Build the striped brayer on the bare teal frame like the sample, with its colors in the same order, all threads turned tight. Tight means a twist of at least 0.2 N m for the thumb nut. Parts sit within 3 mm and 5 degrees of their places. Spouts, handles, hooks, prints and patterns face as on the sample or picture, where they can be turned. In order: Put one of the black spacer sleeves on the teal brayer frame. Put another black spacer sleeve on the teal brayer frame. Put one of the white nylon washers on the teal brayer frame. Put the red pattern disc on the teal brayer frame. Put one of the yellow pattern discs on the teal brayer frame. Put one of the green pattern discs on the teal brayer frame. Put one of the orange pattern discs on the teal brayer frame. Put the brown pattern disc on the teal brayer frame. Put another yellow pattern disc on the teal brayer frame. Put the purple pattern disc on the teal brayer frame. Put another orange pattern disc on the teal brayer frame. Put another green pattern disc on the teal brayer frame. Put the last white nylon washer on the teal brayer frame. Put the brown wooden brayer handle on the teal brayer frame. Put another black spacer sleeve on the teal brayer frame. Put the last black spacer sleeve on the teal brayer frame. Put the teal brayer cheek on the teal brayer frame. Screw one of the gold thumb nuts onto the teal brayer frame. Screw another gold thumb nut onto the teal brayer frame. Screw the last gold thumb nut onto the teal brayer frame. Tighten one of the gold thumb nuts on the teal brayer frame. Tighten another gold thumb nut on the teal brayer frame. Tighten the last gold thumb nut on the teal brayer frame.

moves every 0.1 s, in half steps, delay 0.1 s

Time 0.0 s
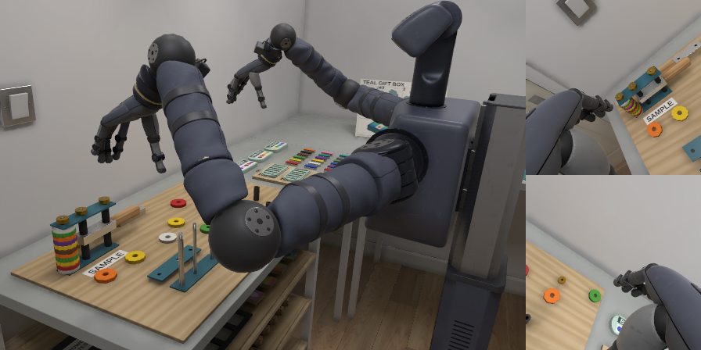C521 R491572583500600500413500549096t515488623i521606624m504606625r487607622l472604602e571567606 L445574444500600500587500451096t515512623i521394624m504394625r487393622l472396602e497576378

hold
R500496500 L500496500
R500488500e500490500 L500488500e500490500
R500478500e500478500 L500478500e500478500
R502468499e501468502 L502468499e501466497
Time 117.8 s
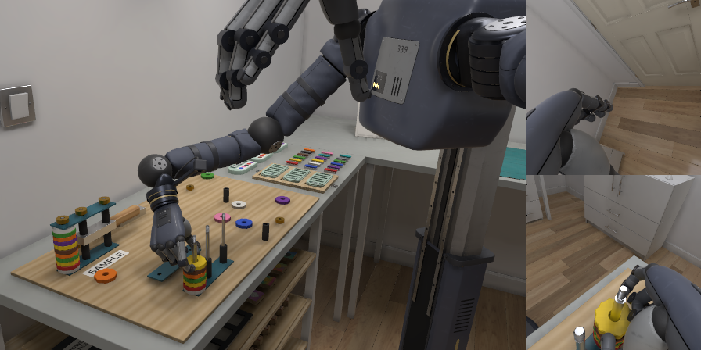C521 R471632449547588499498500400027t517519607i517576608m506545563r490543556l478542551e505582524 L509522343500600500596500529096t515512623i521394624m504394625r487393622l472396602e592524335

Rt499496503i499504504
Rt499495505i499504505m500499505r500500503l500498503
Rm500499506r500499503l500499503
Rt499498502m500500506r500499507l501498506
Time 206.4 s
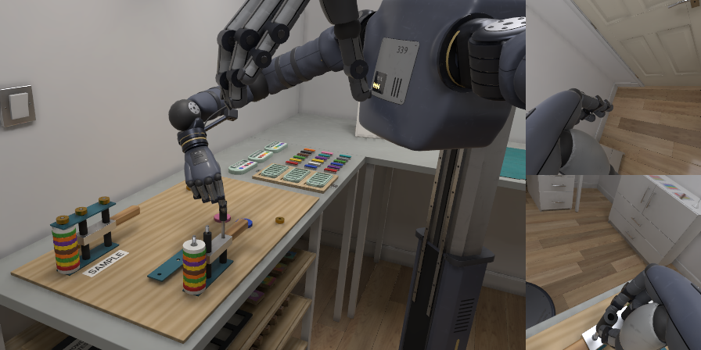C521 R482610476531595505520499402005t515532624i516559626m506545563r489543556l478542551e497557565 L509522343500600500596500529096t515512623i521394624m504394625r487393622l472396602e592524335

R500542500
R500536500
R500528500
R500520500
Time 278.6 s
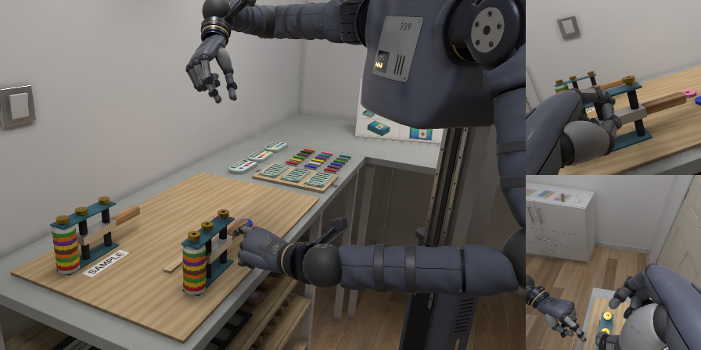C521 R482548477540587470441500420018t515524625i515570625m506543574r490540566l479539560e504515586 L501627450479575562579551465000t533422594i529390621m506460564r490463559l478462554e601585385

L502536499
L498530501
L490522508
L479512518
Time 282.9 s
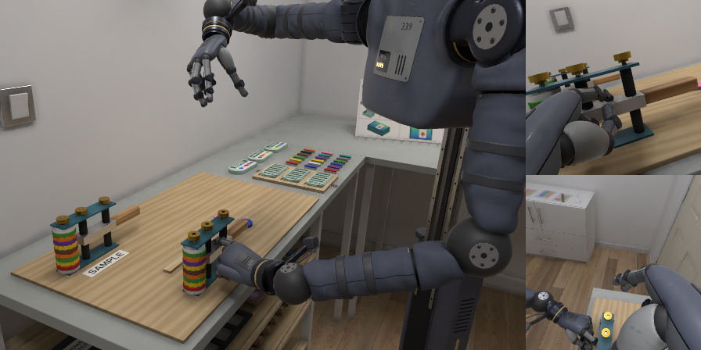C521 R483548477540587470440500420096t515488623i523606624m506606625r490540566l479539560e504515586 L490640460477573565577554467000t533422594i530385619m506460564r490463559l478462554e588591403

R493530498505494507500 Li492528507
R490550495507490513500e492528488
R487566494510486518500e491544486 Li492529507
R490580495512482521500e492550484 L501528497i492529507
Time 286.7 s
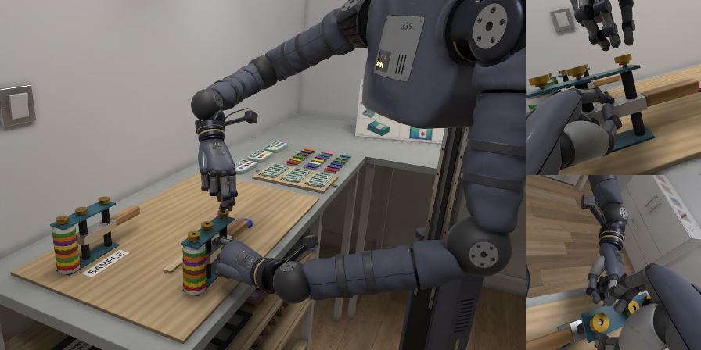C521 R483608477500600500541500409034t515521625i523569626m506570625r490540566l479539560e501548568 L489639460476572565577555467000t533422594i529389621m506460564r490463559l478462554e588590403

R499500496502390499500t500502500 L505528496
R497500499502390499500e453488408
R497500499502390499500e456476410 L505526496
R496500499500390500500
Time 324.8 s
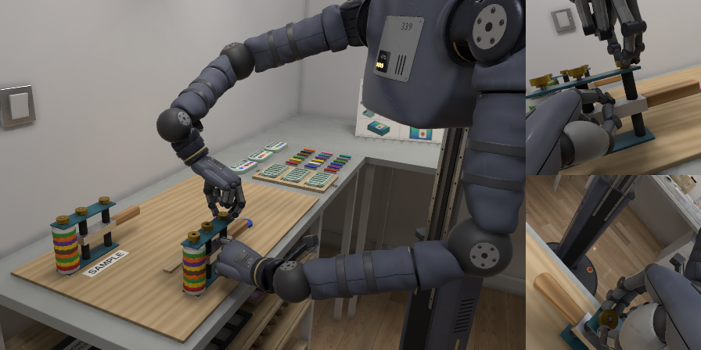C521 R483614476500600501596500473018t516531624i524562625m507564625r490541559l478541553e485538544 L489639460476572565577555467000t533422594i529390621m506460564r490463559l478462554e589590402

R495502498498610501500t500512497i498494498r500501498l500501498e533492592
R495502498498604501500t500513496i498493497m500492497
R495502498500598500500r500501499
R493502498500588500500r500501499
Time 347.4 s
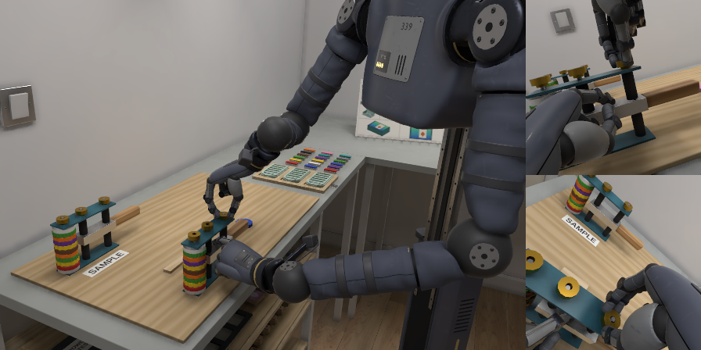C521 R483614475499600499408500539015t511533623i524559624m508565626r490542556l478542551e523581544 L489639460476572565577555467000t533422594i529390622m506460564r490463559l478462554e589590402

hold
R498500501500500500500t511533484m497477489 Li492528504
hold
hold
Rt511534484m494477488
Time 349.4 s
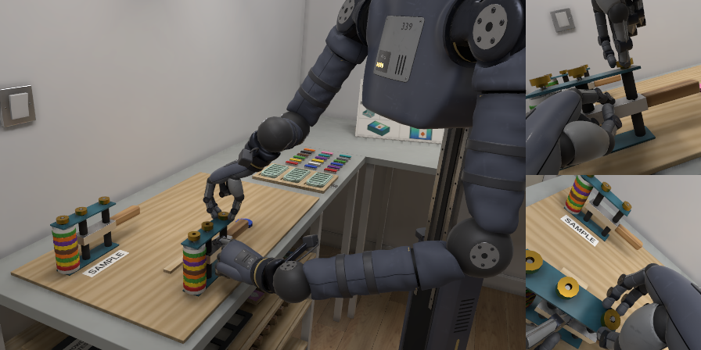C521 R483614475499600499408499539025t516527624i525566625m502568625r490543556l478542552e523581543 L489639460476573565577555467000t533422594i529390621m506460564r490463559l478462554e589590402

Rm503500500r500498506l501498505
Rt499499501m502498500r500499504l500499503
Ri500501500m502498500r500500504l500500503 Li493527505
Rm501499500r500500502l500500502
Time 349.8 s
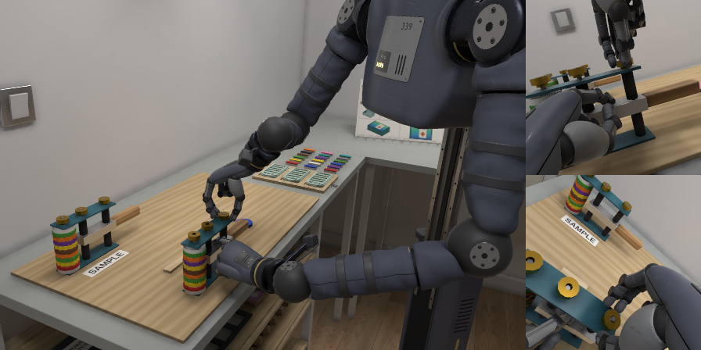C521 R483614475499600499408499539030t515524624i524568625m505570625r490541562l478539557e523581543 L489639460476573565577555467000t533422594i529390621m506460564r490463559l478462554e589590402

Rr500500502
Rr500500502l501500501 Li493527505
Rr500500502l501500501
R496500501t500501500i500499500 Li493527505
R496500508
R498500511501496497500
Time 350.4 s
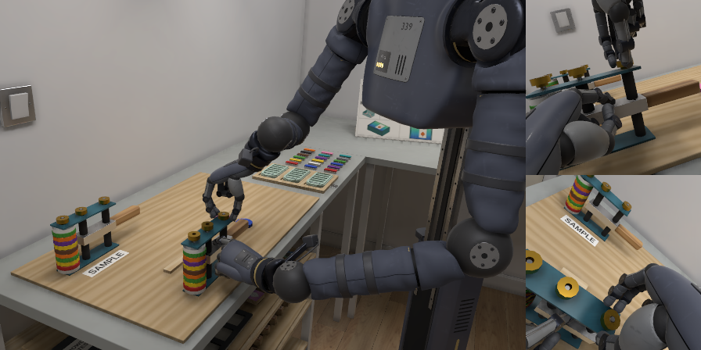C521 R483614475499600499408499539030t515524625i524569625m506569625r490541566l479540559e523581543 L489639460476572565577555467000t533422594i529390621m506460564r490463559l478462554e589590402

R499498509501484497500
R499494503500462500500
R496496499500430500500
R496500501500420500500e475450585 Li492527504
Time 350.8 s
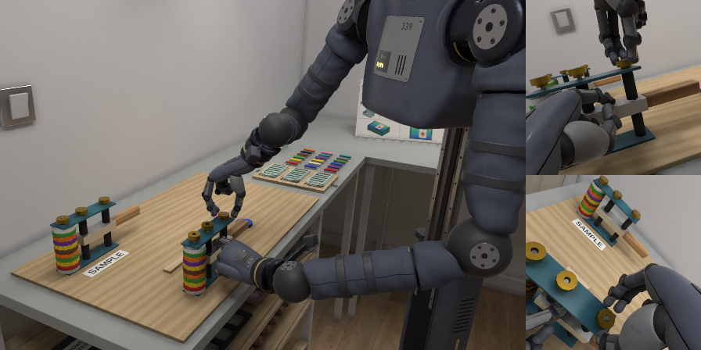C521 R483613477500600500402500520029t515525625i524568625m506569625r490541566l479540559e523579549 L489639460476572565577555467000t533422594i529390621m506460564r490463559l478462554e589590402

R498502501500448500500
hold
R497500497
Li493527505
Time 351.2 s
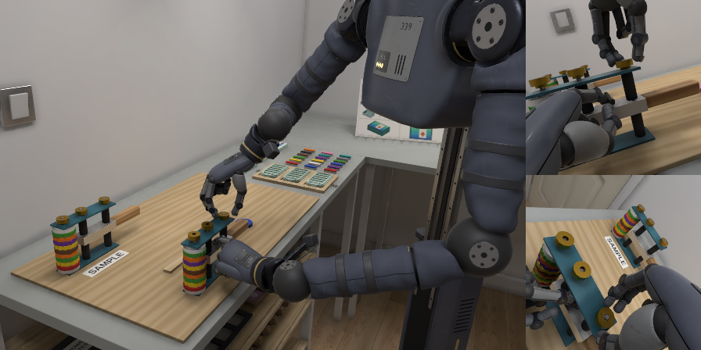C521 R483613477500600500401500489029t515525625i524568625m506569625r490541566l479540559e519573560 L489639461476573565577555467000t533422594i528391621m506460564r490463559l478462554e589590402

R496502499
R497506497
R497508492
L504526494
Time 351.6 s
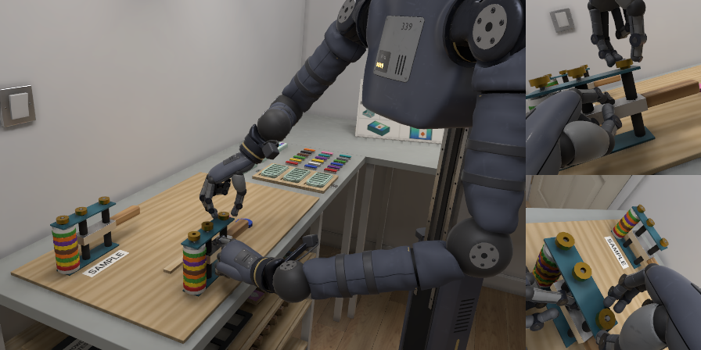C521 R483614476500600500401500489029t515525625i524568625m506569625r490541566l479540559e519573560 L489639461476573565577555467000t533422594i528390621m506460564r490463559l478462554e588590402

hold
R496502499
Li493528506
Rt500506500i500495500m500495500
hold
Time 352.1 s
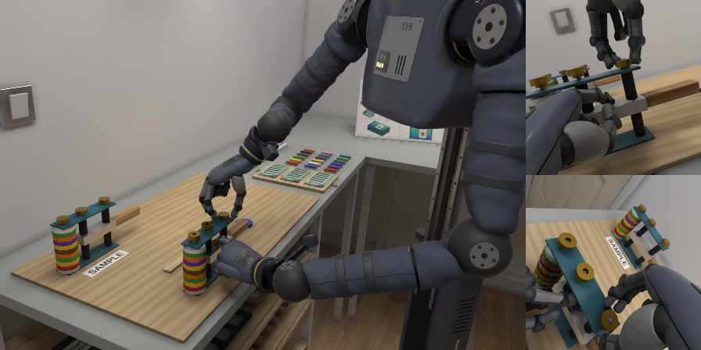C521 R483614476500600500401500489029t515525625i524568625m506569625r490541566l479540559e519573559 L489639460476573565577554467000t533422594i528390621m506460564r490463559l478462554e589590402

Rt500506500i500494500m500495500
Rt500500499i500494500m500495500 L503526497i494528505
Ri500496500m501500500
Rt501513497i499495498m500496498r500500499
Rt503528491i497490496m499490495r500500497l500500498
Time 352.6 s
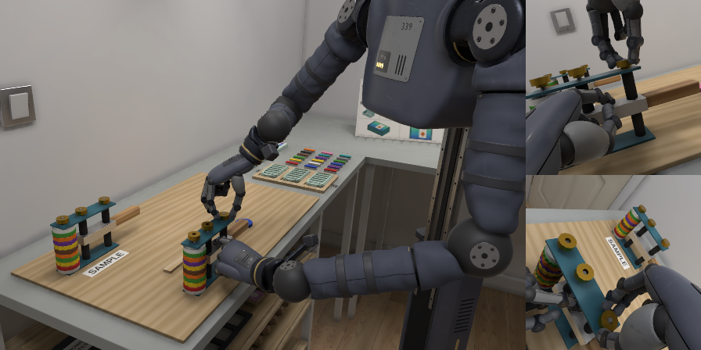C521 R483614476499600500401499489021t515527624i525562626m506564626r490541566l479540559e519573559 L489639460476573565577554467000t533422594i529390622m506460564r490463559l478462554e589590402

Rt504534486i497486494m499486493
Rt503528489i498487495m499488494r500500497l501500497 Li493527505
Rt503530487i498485494m500485493r500500497
Rt500531486i497485494m500483492l501501498
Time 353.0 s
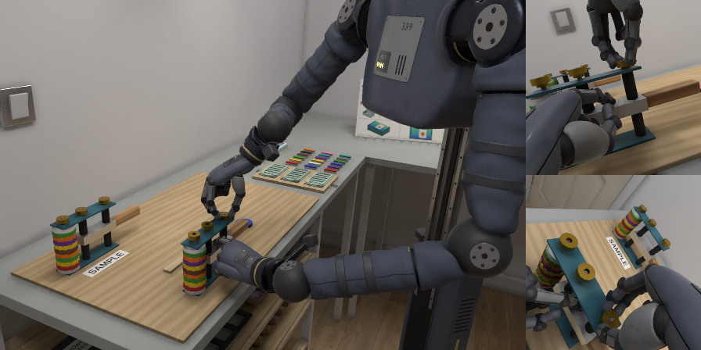C521 R483614476500600500401500489014t518533624i524560625m506564625r490541563l479540557e519573559 L489639460476573565577554467000t533422594i529390622m506460564r490463559l478462554e588590402

Rt500533484m500482492r500500497l500500498
Rl500500498 Li492527505
Rt499533484r500500497l500500498
R496500501500502500500l500501498
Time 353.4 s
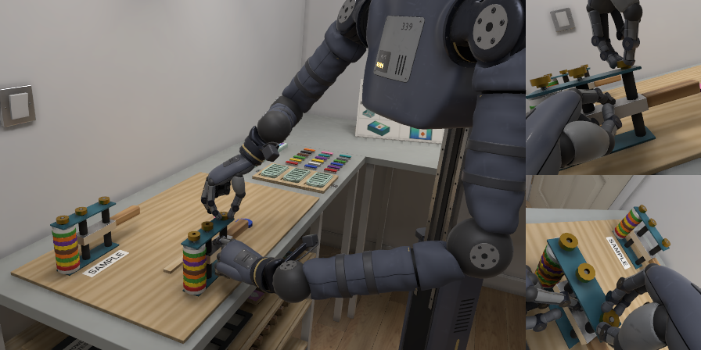C521 R483614476500600500401500489013t519533623i524559624m506564625r490540559l479540554e519573559 L489639460476573565577554467000t533422594i529390622m506460564r490463559l478462554e588590402

R496500501499504498500 Li493527504
R494502502499508498500t498532485m499481491r499501498l500501498
R494502502500516500500
R497500503500524500500
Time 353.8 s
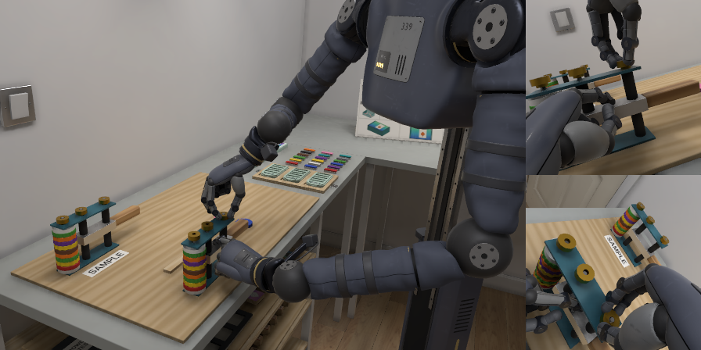C521 R483614475500600500400500493013t518533623i524559624m505564625r490541557l478541551e520574558 L489639460477573565577554467000t533422594i529391621m506460564r490463559l478462554e588590402

R495500504500528500500r500502499
R495502504502528499500 Li492527505
R496502506502528499500
R496502508502528499500
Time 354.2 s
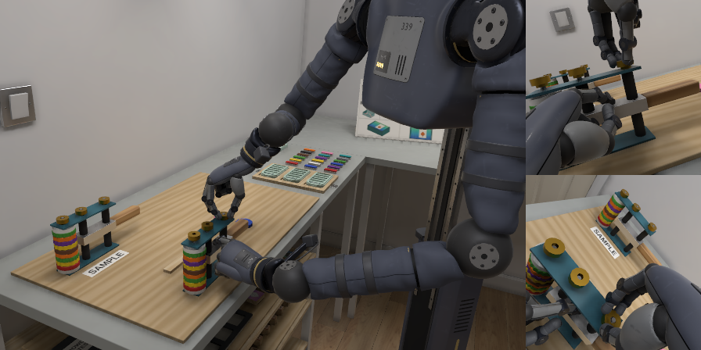C521 R483614475500600500401500512013t514534623i524557624m505565625r490543556l478541551e521578552 L489639460477573565577554467000t533422594i529390621m506460564r490463559l478462554e588590402

R496502508500528500500i497489495m500479489
R496502508502528499500 Li492527505
R497504510502528499500i498493497m500477488e502508476
R497510510502526499500t507528486i498492496m501483493
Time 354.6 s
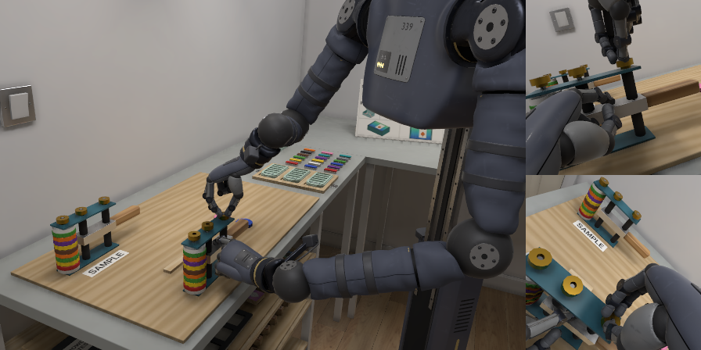C521 R483613474500600499404500528006t512538622i523553622m504564624r490543556l478541551e523580546 L489639460477573565577554467000t533422594i529390621m506460564r490463559l478462554e588590402

R500510511
Li492527506
hold
hold
R500508511t508526487i498494497
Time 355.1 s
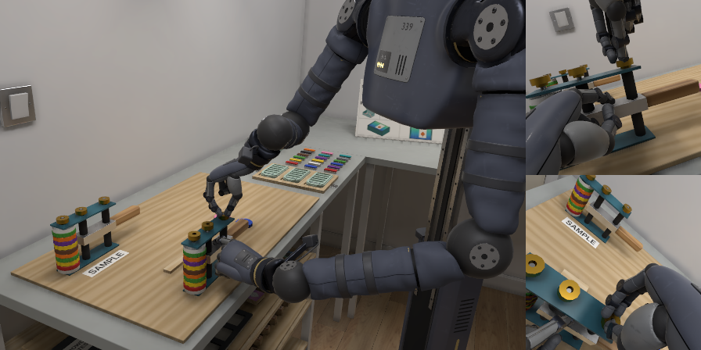C521 R483613474499600499408499539004t511539622i523552622m505564624r490543556l478541551e523581543 L489639460477573565577554466000t533422594i529390621m506460564r490463559l478462554e588590402

R500506511501502497500t506515494i499501500m500489497r500499502l500500502
R500504511t505496501i501511503m501499500r500498507l500499503 Li492527505
R500500511t504486503i502517503m501504501r500498506l500499505
R498492511t504483503i502518503m501505501r500499507l500499504
R498484507t501484502i500512502m501505501 Li492527505
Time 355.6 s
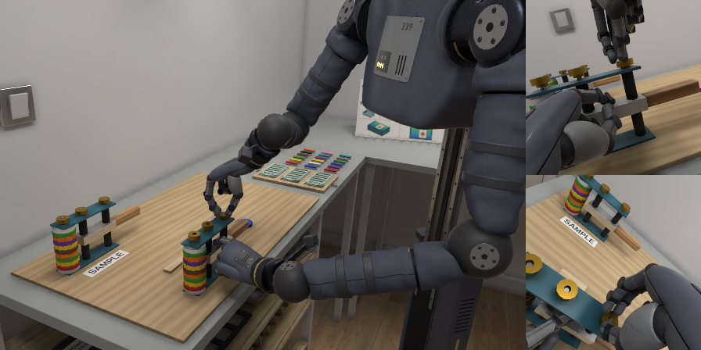C521 R483613476499600500408500539019t515532624i524564625m506567625r490541562l478540555e523581543 L489639460477573565577555466000t533422594i529390621m506460564r490463559l478462554e588590402

R496478499t500494500i499503500m500502500r500500502l500500502
R496478495t499500500i499499500r500500502
R497486497r500500501l500500502
hold
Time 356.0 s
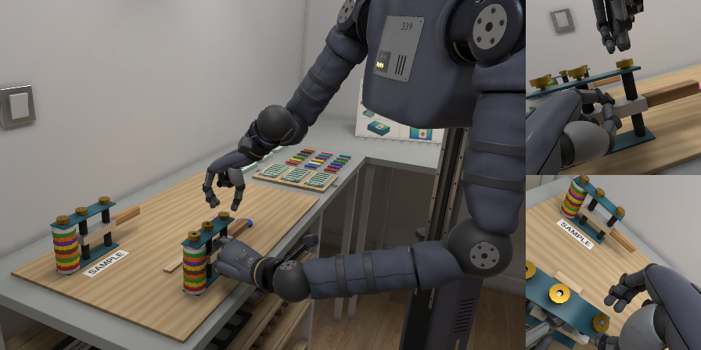C521 R483608476500600500408500539032t515523624i524570625m506570625r490540566l478540557e522581543 L489639460477573565577555467000t533422594i528390622m506460564r490463559l478462554e589590402

Rt500501500l501499502
Rl501500501
R497502499502496499500l501499501
R497502499502472499500 Li493526504
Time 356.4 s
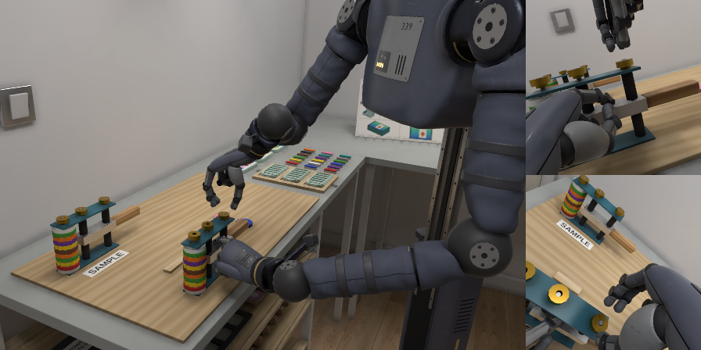C521 R483608476500600500408500539031t515524625i524569625m506570625r490540566l479540559e522581543 L489639460476573565577555467000t533422594i528390622m506460564r490463559l478462554e589590402

R496502499500444500500
R496502501500432500500e480462577
R498502501499434498500
R497500499499458498500
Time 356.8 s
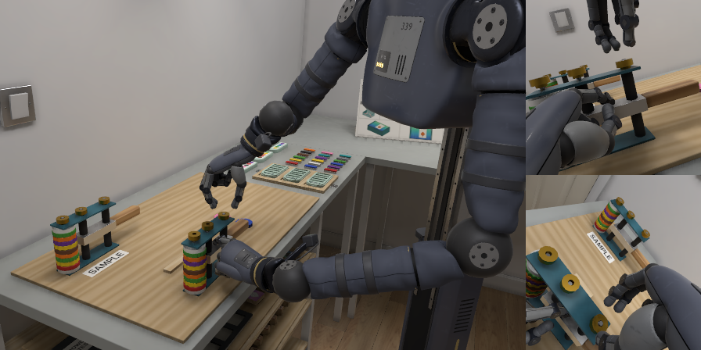C521 R483608476500600501400500501031t515524625i524569625m506570625r490540566l479539560e519576552 L489639461477573565577555467000t533422594i528391621m506460564r490463559l478462554e588590402

hold
R497502497498498501500
R497502499
R498502501500500500500
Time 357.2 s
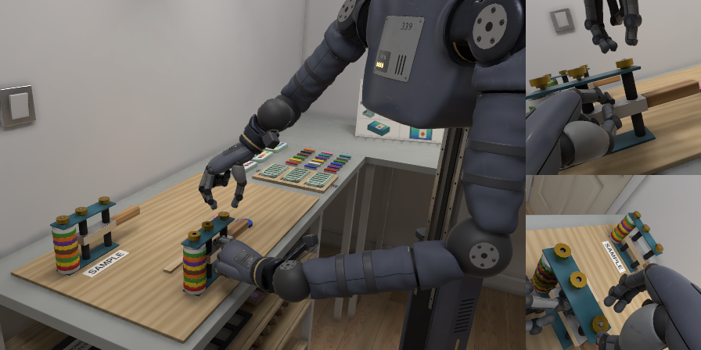C521 R483608476500600500401500489031t515524625i524569625m506570625r490540566l479539560e518573558 L489639461477573565577555467000t533422594i528390621m506460564r490463559l478462554e588590402

Li494526505
R498510501
R498520501
R498524501 L505524496
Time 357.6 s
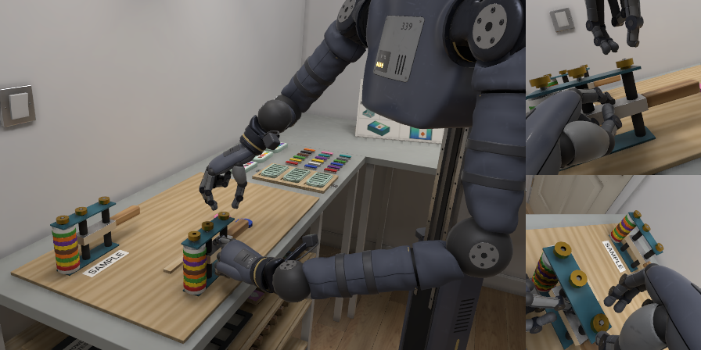C521 R483609476500600500401500489031t515524625i524569625m506570625r490540566l479539560e519573559 L489639460477573565577554467000t533422594i529391621m506460564r490463559l478462554e588590402

R498522501 L505524496
R498520501 Li493526506
R498516501
R497510499
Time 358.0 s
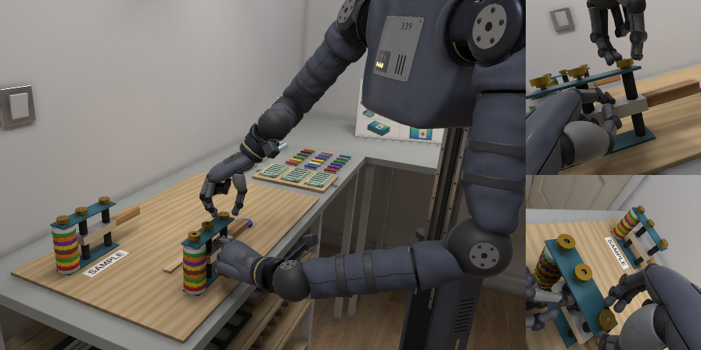C521 R483613476500600500401500489031t515524625i524569625m506570625r490540566l479539560e520574559 L489639460477573564577554467000t533422594i529390621m506460564r490463559l478462554e589590402

hold
Li493525505
hold
Rt500505500i500496500m500496500 Li492525505
R496502499i500495500
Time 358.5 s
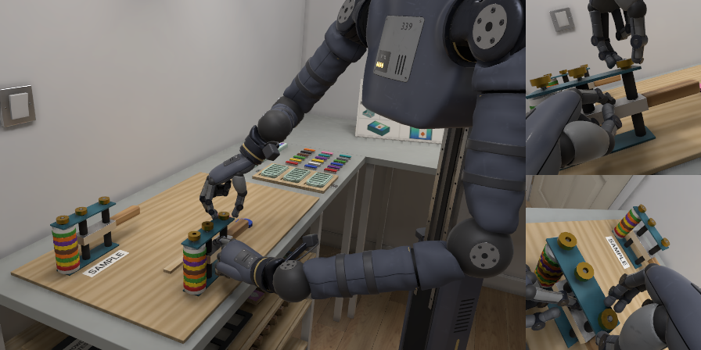C521 R484614476500600500401500489030t515524625i524569625m506570625r490540566l479539560e520574559 L489639460477573564577554467000t533422594i529390622m506460564r490463559l478462554e589590402

R496504499t500505500i500495500m500496500
Rt500505500i500495500m500495500
Rt500500499i500495500
Rt500501500i500499500m501500500
Rt501515496i499493498m500495498r500500499l500500499
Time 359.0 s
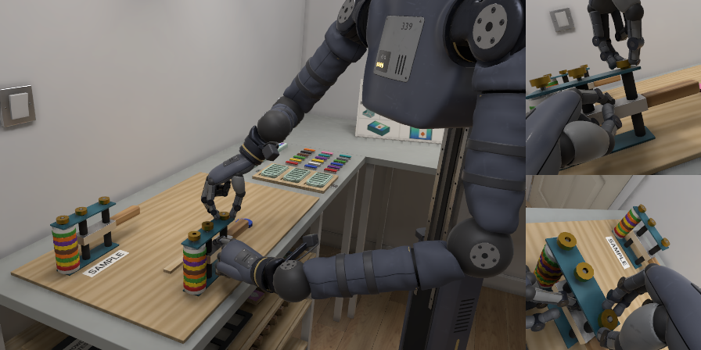C521 R483614476499600500401499489021t515528624i524563626m506564626r490540566l479539560e520574559 L489639460477573565577554467000t533422594i529390622m506460564r490463559l478462554e589590402

Rt503529490i498487495m499488495r500500497l500500497 Li493525504
R498502501500502500500t505538482i497481492m499483491l501500497
R497502499500504500500t505536483m499484492r500500497
R496500499500508500500t506536483i497480492m499483492r500500497l501501497
R496500499499516498500
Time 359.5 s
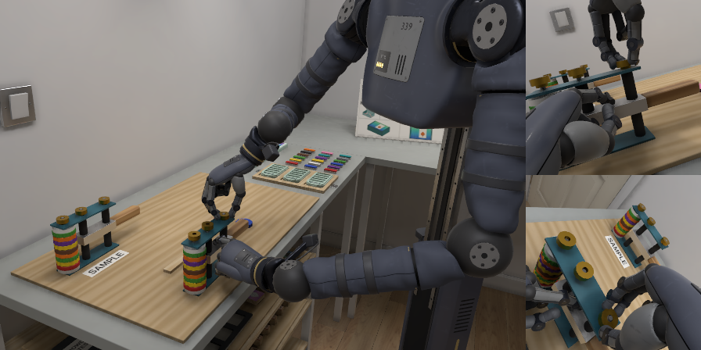C521 R483614476499600500401499490016t514532624i524563625m506563625r490540563l479539557e521574559 L489639461477573564577554467000t533422594i529390621m506460564r490463559l478462554e589590402

R496500499500522500500i496480492r500500497l500500498
R496500499500526500500r500500497l500500498e501514474
R496500499500528500500
R496500499502528499500
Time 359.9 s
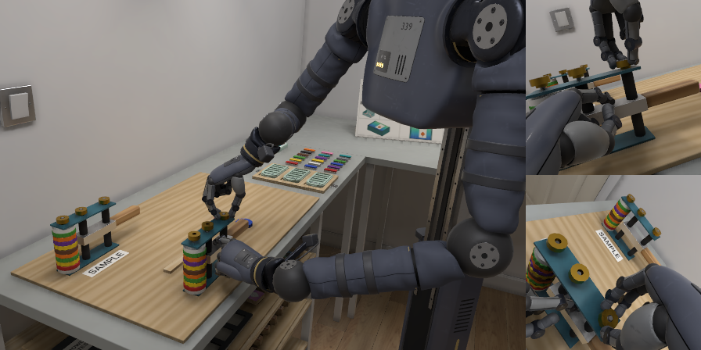C521 R483614476500600500400500502015t512532624i526562625m505563625r490540560l479539554e522577555 L489639461477573564577554467000t533422594i529390621m506460564r490463559l478462554e589590402

R498500501502526499500t511536483r500501498l500501498
R498500501500526500500 Li493524505
R496500501500528500500t514536483
R496500501500528500500m500482491r499501499l500501499
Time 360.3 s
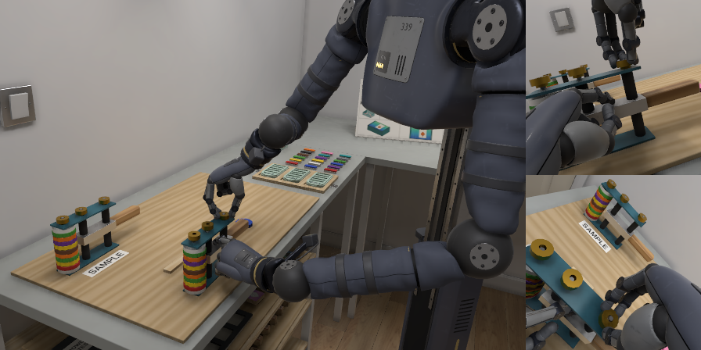C521 R483614476500600500403500523015t510532624i525560625m505563625r491541557l479540552e523580549 L489639460477573564577554467000t533422594i529390621m506460564r490463559l478462554e589591402

R499502503500526500500
R497500503500516500500
R497500503t507535483r500502499 Li493525506
hold
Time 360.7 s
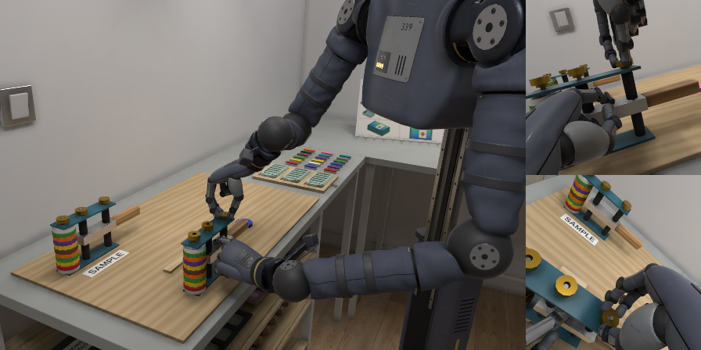C521 R483614476499600500408500539013t515533624i526560625m504563625r490542556l478541551e525582544 L489639460477573564577554466000t533422594i529390621m506460564r490463559l478462554e589591402

hold
R498502501500500500500
hold
hold
hold
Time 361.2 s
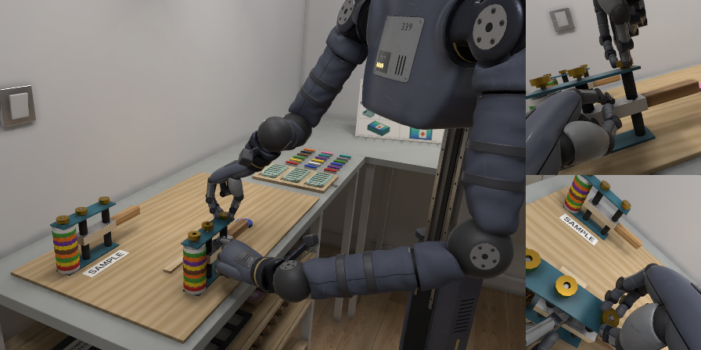C521 R483614476499600499408499539013t514533624i526560625m503563625r490543556l478541551e525582543 L489639460477573564577554466000t533422594i529390621m506460564r490463559l478462554e589591402

Ri495482492m502481491
Li493525505
hold
R497502499
hold
Rt505527489i495485494m499486494 Li494525505
Rt502510497i498495498m500495498
Rt500499500i500501500m500501500
Rt501498500i501502500m501502500 Li493525504
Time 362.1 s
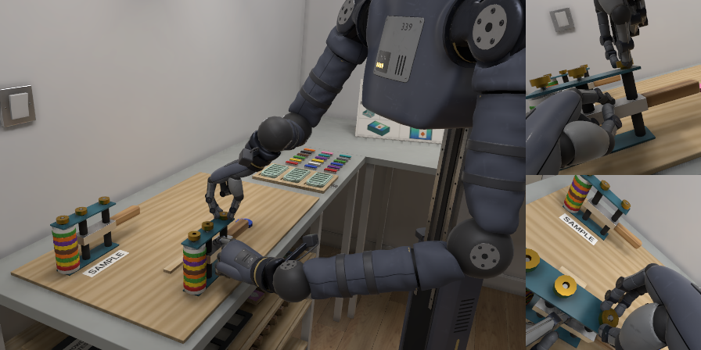C521 R483614476499600500408499539015t515532624i526560625m505564625r490543556l478541551e525582544 L489639460477573564577554467000t533422594i529390621m506460564r490463559l478462554e589591402

Rt501497500i500503500m501503500
Rt501496500i500504500m501504500
Rt500493500i500507500m500506500r500498504l500499503
Rt499495500i498505500 Li493525505
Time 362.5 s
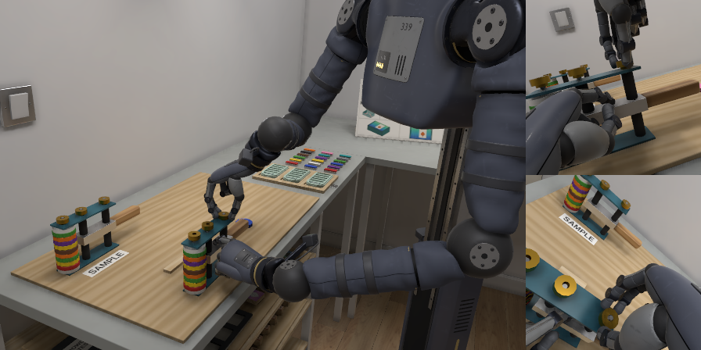C521 R483615476499600499408500539022t516529624i527564625m506568625r490543556l478541551e525582544 L489639461477573564577554467000t533422594i529390621m506460564r490463559l478462554e589591402

R497500499m500501500r500498507l501498506
Rm500498500r500500504l500499503
Ri499500500r500500502
Rr500500502l500500502
